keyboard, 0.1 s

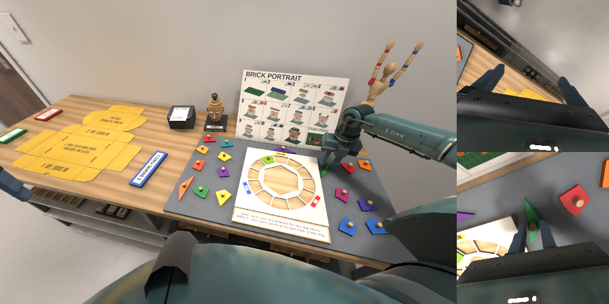R 380 490 432, 0 100 0, 96 0 -29, 28. L -455 292 162, 0 100 0, -97 0 -24, 110. Base. Camera 534, 0 71 71, 100 0 0

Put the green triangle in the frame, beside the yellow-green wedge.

R> f3 x9
